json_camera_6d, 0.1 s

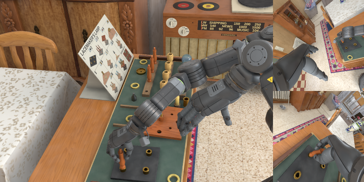R -56 241 1154, 5 78 62, -100 7 -1, 17, tips 15 29 124, 24 59 125, 6 63 126, -10 43 56, -22 42 50. L 173 81 796, 6 79 61, 100 -7 0, 96, tips 15 12 123, 21 -106 124, 4 -106 125, -13 -107 122, -28 -104 102. Base. Camera 994, -6 -79 -61
{"right": {"position": [-0.056, 0.241, 1.154], "rotation": [0.045, 0.620, -0.783, -0.998, 0.066, -0.005], "gripper": 0.017, "thumb": [0.015, 0.029, 0.124], "index": [0.024, 0.059, 0.125], "middle": [0.006, 0.063, 0.126], "ring": [-0.010, 0.043, 0.056], "little": [-0.022, 0.042, 0.050]}, "left": {"position": [0.173, 0.081, 0.796], "rotation": [-0.045, -0.612, 0.790, 0.997, -0.073, 0.000], "gripper": 0.096, "thumb": [0.015, 0.012, 0.123], "index": [0.021, -0.106, 0.124], "middle": [0.004, -0.106, 0.125], "ring": [-0.013, -0.107, 0.122], "little": [-0.028, -0.104, 0.102]}, "base": [0.000, 0.000, 0.000]}

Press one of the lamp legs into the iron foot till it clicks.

{"right": {"position": [-0.056, 0.242, 1.155], "rotation": [0.045, 0.621, -0.783, -0.998, 0.067, -0.004], "gripper": 0.033, "thumb": [0.015, 0.022, 0.124], "index": [0.024, 0.071, 0.125], "middle": [0.006, 0.070, 0.126], "ring": [-0.010, 0.040, 0.060], "little": [-0.022, 0.041, 0.053]}, "left": {"position": [0.172, 0.081, 0.796], "rotation": [-0.044, -0.611, 0.790, 0.997, -0.073, 0.000], "gripper": 0.096, "thumb": [0.015, 0.012, 0.123], "index": [0.021, -0.106, 0.124], "middle": [0.004, -0.106, 0.125], "ring": [-0.013, -0.107, 0.122], "little": [-0.028, -0.104, 0.102]}, "base": [0.000, 0.000, 0.000]}
